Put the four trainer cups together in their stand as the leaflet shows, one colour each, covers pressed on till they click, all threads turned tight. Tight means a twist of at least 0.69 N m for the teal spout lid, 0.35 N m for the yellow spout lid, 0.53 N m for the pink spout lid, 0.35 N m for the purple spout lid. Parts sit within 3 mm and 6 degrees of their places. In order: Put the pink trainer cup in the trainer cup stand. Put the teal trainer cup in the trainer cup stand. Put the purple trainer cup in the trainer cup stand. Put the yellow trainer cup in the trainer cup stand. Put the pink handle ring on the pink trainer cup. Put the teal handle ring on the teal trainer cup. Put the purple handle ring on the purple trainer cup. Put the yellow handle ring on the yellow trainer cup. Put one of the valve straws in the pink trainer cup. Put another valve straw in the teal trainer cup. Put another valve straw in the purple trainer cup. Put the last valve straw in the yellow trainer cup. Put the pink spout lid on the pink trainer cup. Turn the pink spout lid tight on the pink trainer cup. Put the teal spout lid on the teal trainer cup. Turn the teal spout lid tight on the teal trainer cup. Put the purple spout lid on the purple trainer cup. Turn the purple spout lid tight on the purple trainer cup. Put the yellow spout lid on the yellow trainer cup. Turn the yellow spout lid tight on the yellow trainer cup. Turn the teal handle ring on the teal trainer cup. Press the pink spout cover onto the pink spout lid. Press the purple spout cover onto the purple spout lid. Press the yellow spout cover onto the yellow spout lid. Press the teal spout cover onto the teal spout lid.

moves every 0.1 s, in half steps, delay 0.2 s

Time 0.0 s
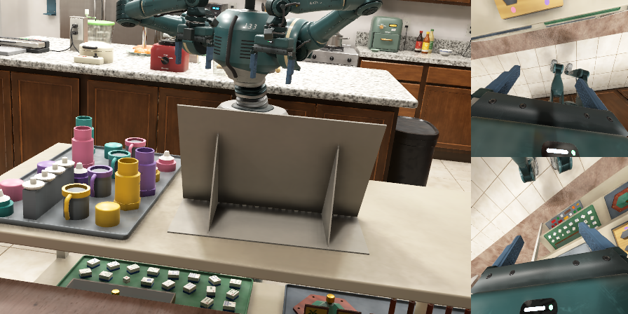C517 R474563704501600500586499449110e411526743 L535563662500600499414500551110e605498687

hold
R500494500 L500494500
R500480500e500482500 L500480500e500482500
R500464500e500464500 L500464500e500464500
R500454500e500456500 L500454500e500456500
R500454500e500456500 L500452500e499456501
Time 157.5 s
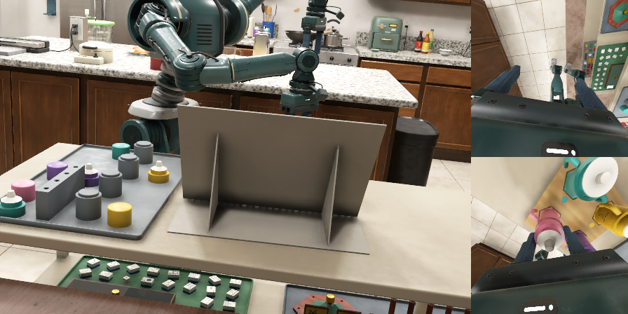C517 R552595609500600500417500444053e479553601 L575548739501600500452500412110e546484808

R500506500499592499500
R500504500500590500500
R500506500500590500500
R500506500500592500500
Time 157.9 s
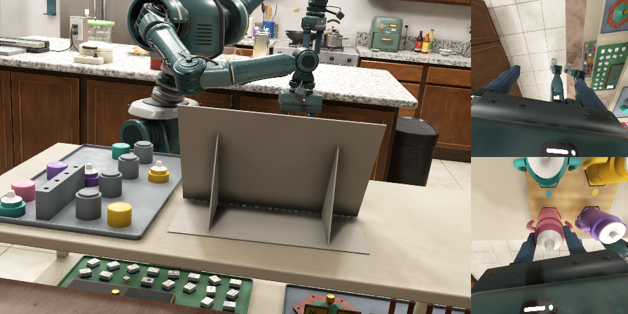C517 R552595609500600500401500510053e479556602 L575548739501600500452500412110e546484808

R500504500500592500500
R500504500500586500500
R500506500500572500500
R500506500499550501500
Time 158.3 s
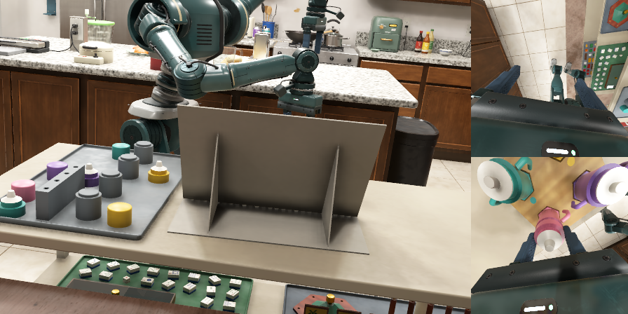C517 R553595609500600501429500571053e480558603 L575548739501600500452500412110e546484808

R500506500499524501500
hold
hold
R500500500500500500500
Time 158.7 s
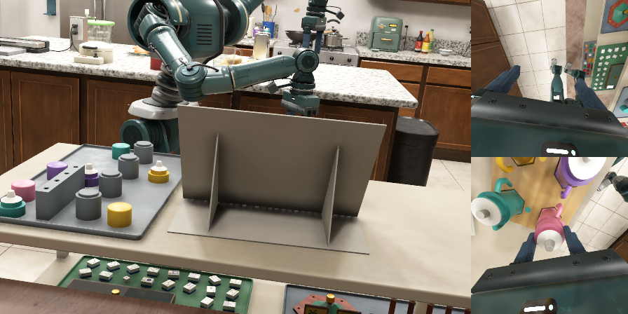C517 R553595609500600500453500588053e480559604 L575548739501600500452500412110e546484808

hold
hold
hold
R500500500500500500511
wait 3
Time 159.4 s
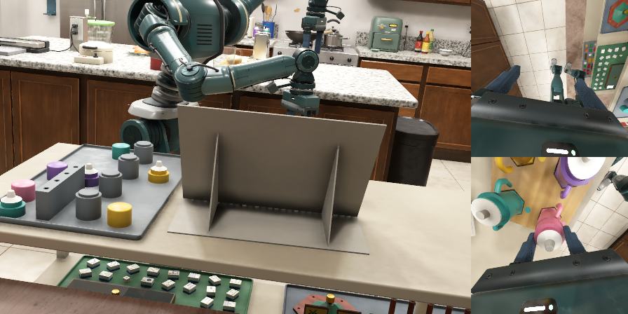C517 R553595609500600500453500588060e480559604 L575548739501600500452500412110e546484808

R500500500500498500500
R500502500500480500500
R499504499500456500500
R499504499500428500500
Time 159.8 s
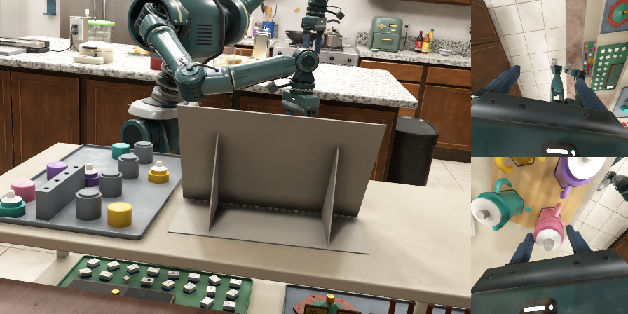C517 R553595609500600500451500587064e480559604 L575548739501600500452500412110e546484808

R500502500500406500500
R500500500500394500500
R500500500501392501500
R500500500500392503500
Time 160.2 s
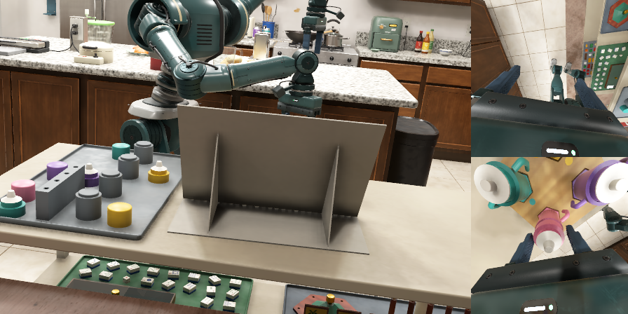C517 R553596609500600500410500544064e479556602 L575548739501600500452500412110e546484808

R500500500500392500500
R500500500500394500500
R500500500500394500500
R500500500501392501500
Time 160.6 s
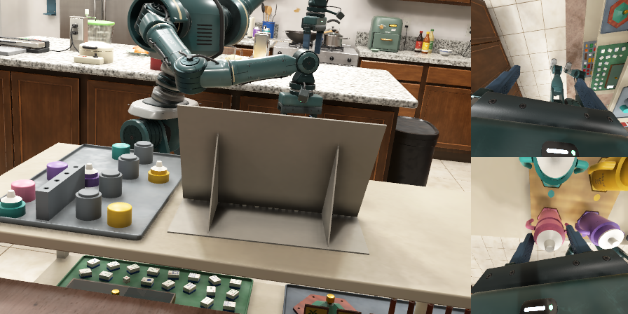C517 R552596609500600500407500464064e479553600 L575548739501600500452500412110e546484808

R500500500501392501500
R500500500500394500500
R500500500500392500500
R500500500501392501500
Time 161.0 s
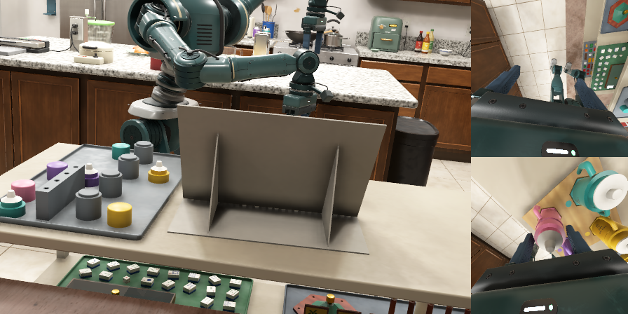C517 R552596609500600500464500407064e478550599 L575548739501600500452500412110e546484808

R500500500501392501500
R500500500500392500500
R500500500500392500500
R499500499501394501500
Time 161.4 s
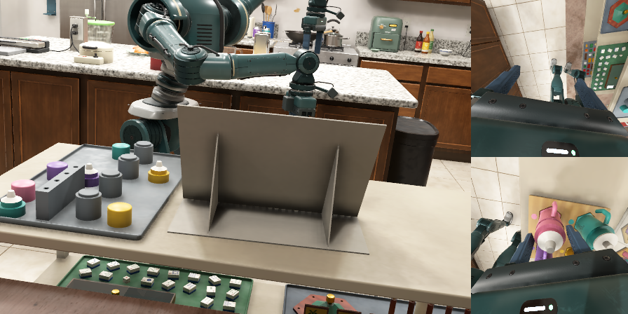C517 R553596609500600500544500410064e478547598 L575548739501600500452500412110e546484808

R500498500501394501500
R500500500500392500500
R500500500500392500500
R500500500501394501500
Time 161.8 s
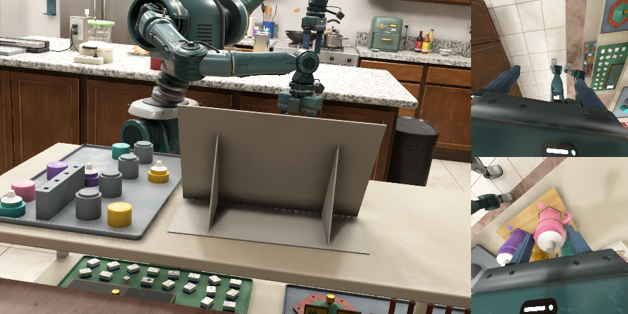C517 R553595609500600500596500471064e478545597 L575548739501600500452500412110e546484808

R500500500501394501500
R500500500501392501500
R500500500500394500500
R500500500500410500500
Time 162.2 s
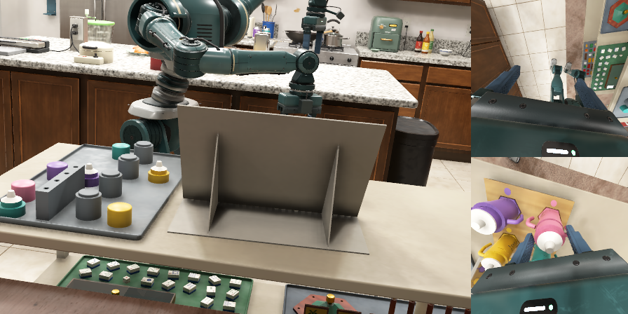C517 R552596609500600500586500551064e478543597 L575548739501600500452500412110e546484808

R500500500500430500500
R500500500500458500500
hold
hold
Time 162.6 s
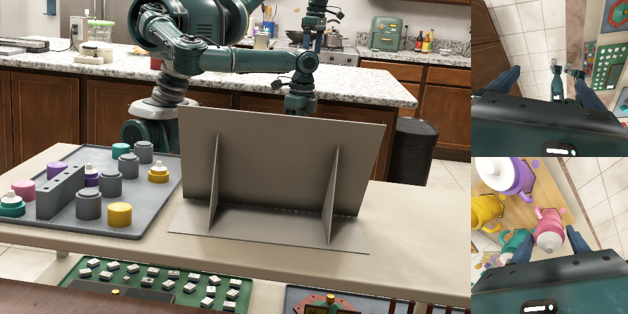C517 R552595609500600500540500592064e478542597 L575548739501600500452500412110e546484808

R500500500500500500460
R500500500500500500460
R500500500500500500460
R500500500500500500460
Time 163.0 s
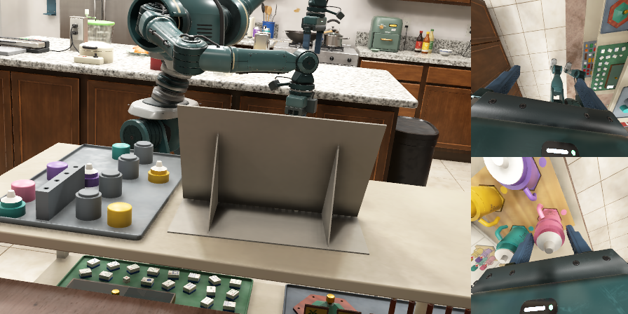C517 R552595609500600500537500593059e478542597 L575548739501600500452500412110e546484808

R500500500500500500490
R500500500500500500490
R500500500500500500490
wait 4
R500502500500510500500
R500504500500532500500
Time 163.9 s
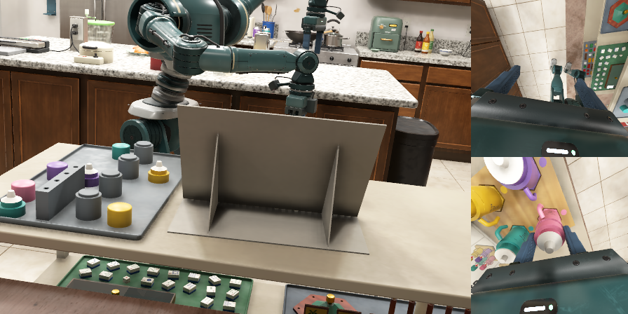C517 R552595609500600500537500593053e478542597 L575548739501600500452500412110e546484808

R500506500500556500500
R500506500500576500500
R500506500500588500500
R500506500500592500500
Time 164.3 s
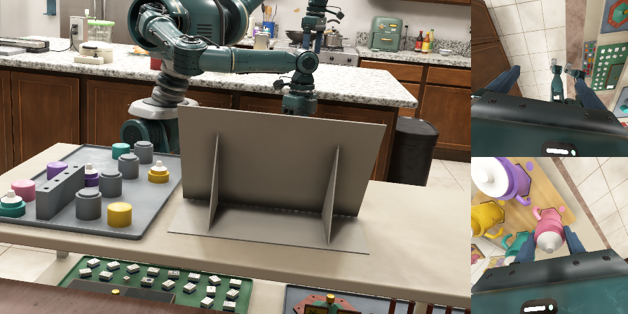C517 R552596609500600500570500571053e478543597 L575548739501600500452500412110e546484808

R500506500500594500500
R500506500500594500500
R500506500500594500500
R500506500499594501500
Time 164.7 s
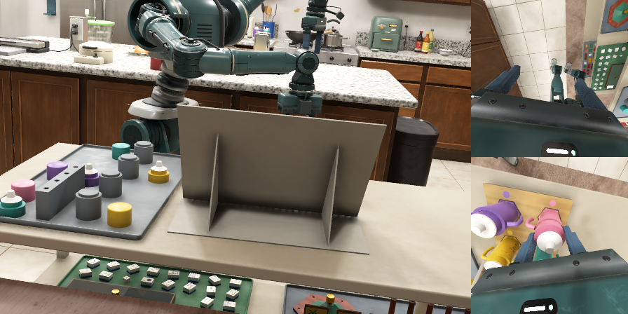C517 R553596609500600500600500509053e478544597 L575548739501600500452500412110e546484808

R500506500499592501500
R499506499500592500500
R499506499499592499500
R499506499499594501500
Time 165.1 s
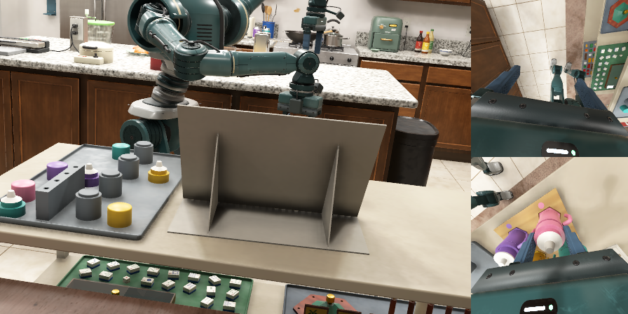C517 R553596609500600501582500442053e478546598 L575548739501600500452500412110e546484808

R499506499499594501500
R497506500500592500500
R497508500500592500500
R497506500499594501500
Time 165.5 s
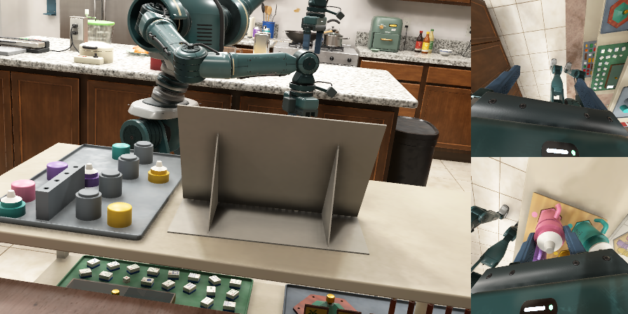C517 R553596609501600500525500403053e478547598 L575548739501600500452500412110e546484808

R499506501499594501500
R497506500499592501500
R497506500500592500500
R497506500500594500500
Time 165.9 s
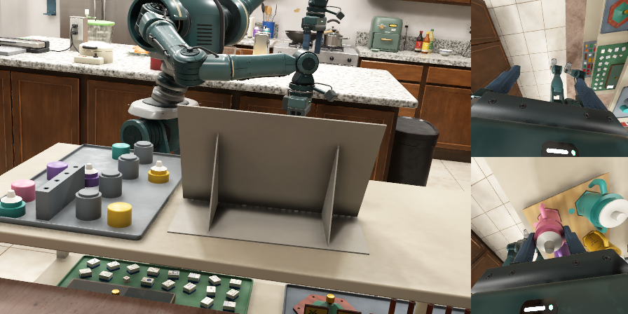C517 R553596609501600500456500410053e478549599 L575548739501600500452500412110e546484808

R499506501501594501500
R499506501500586503500
R499506501499574501500
R499506501500556500500
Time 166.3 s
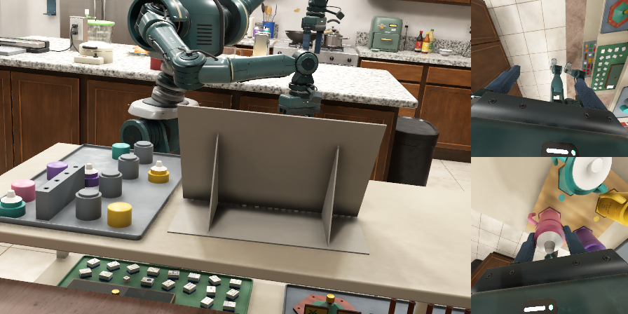C517 R553596609500600500409500458053e478551600 L575548739501600500452500412110e546484808

R499506501501540501500
R499506501501532501500
R499506501500528500500
R499506501500528500500
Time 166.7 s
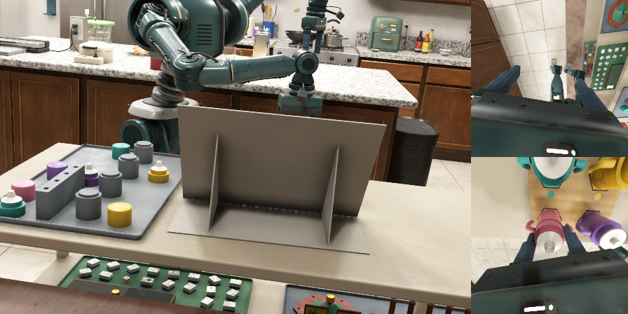C517 R553596609500600500400500492053e478553600 L575548739501600500452500412110e546484808

R499506501501528501500
R499508501501528501500
R499506501500530500500
R500506503500530500500
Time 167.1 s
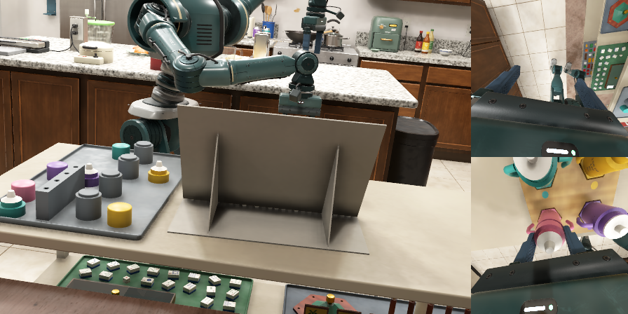C517 R553596609500600500401500513053e478553600 L575548739501600500452500412110e546484808

R501508501501528501500
R501506501501528501500
R499506501500528500500
R500506503500528500500
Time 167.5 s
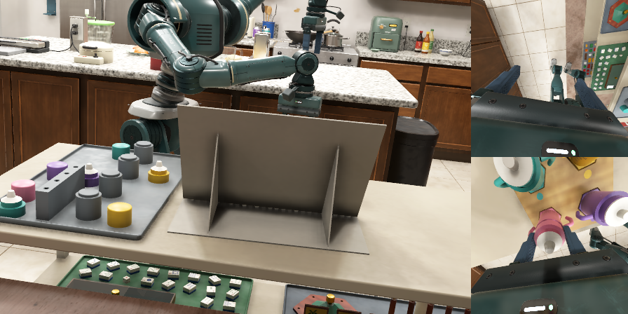C517 R553596609500600500406500534053e479554601 L575548739501600500452500412110e546484808

R500506503500528500500
R500506503500528500500
R501506501500528500500
R501506501501528501500
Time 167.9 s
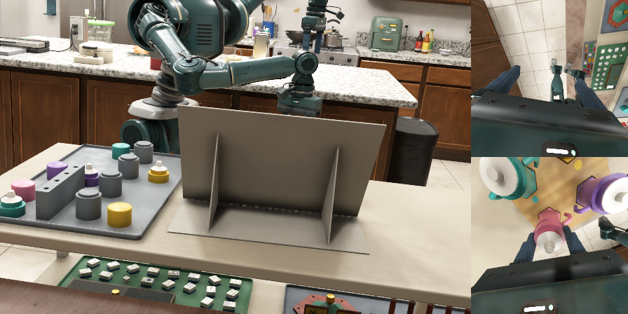C517 R552596609500600500415500553053e479555601 L575548739501600500452500412110e546484808

R500506500500530500500
R499508501500532500500
R500500500500498500500
hold
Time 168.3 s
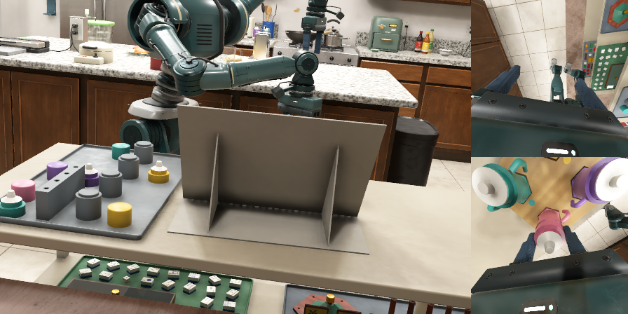C517 R552596609500600500426500568053e479556602 L575548739501600500452500412110e546484808

hold
hold
hold
R500500500500500500514
hold
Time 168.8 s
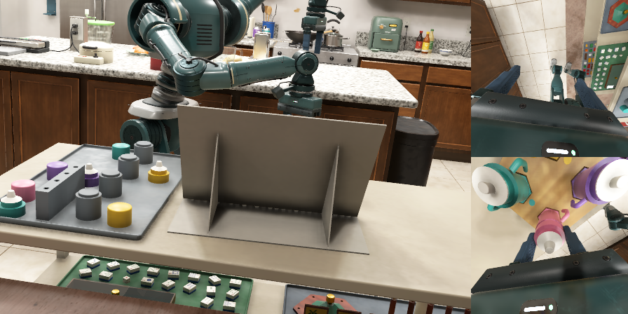C517 R552596609500600500423500564053e479555601 L575548739501600500452500412110e546484808

hold
hold
hold
hold
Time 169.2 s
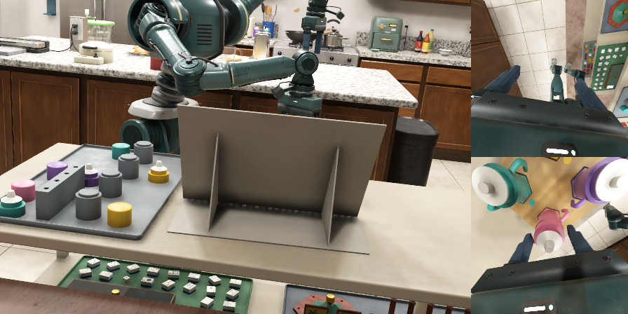C517 R552596609500600500423500564067e479555601 L575548739501600500452500412110e546484808

R500472500
R500440500e507466490
R500416500e507438481
R494406497e502420477
R474414484e478422471
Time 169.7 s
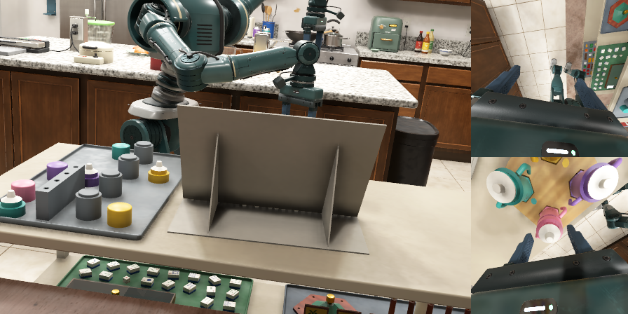C517 R552585609500600500423500564067e480548599 L575548739501600500452500412110e546484808

R448436470e451428465
R425464457500498503500e427450464
R414486449
R408498446499496501500
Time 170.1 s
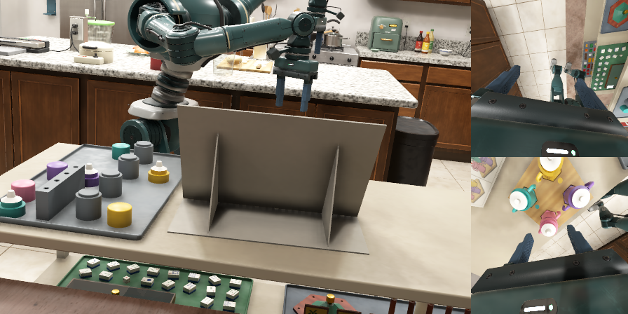C517 R542570603500600499423500563067e470533592 L575548739501600500452500412110e546484808

R407502447497494503500
R407504447496494504500
R408504446496494504500
R407502444497494503500
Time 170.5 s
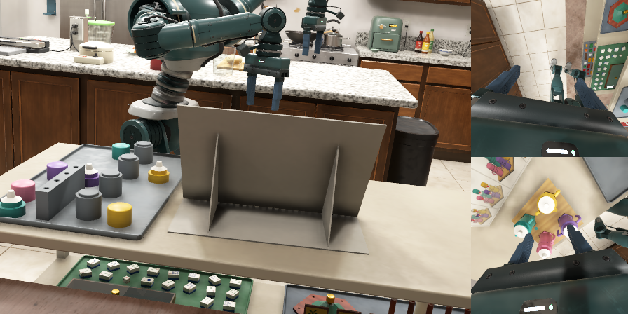C517 R521570591498600497420501560067e449532588 L575548739501600500452500412110e546484808

R407502444497494503500
R408504446496494504500
R408502446496494504500
R408502446496494504500
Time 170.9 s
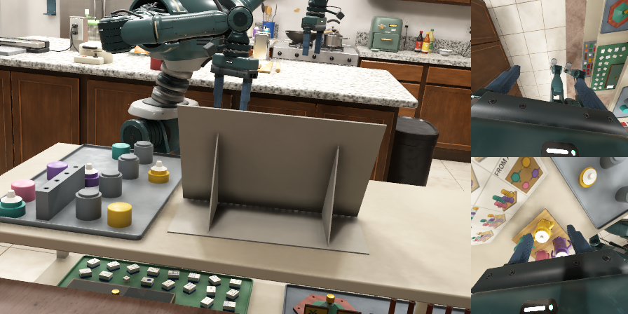C517 R501571578496600494417501556067e429530589 L575548739501600500452500412110e546484808

R408502446496494504500
R408502446497494503500
R408502446497494503503
R408504446494494503500
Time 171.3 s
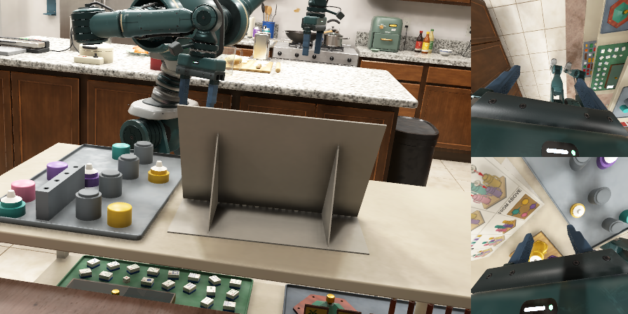C517 R480571566495599491415500552067e412527594 L575548739501600500452500412110e546484808

R408504446494494503500
R407502444497494503500
R407502444496494502500e460490528
R408504446494494503500e463498528
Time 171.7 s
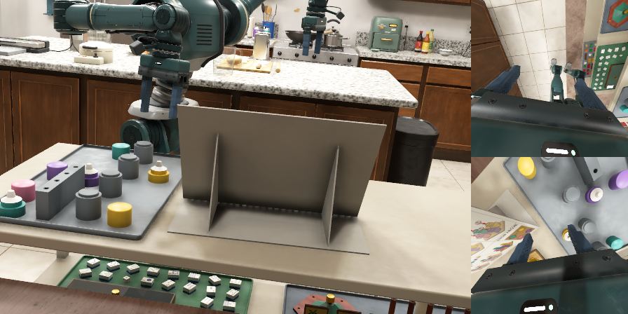C517 R459572554493599488412500548070e400523601 L575548739501600500452500412110e546484808

R408502446494494503500e472492523
R408502446494494503500e475494520
R408502446494494503500e481494517
R409502444496494502500e486492515
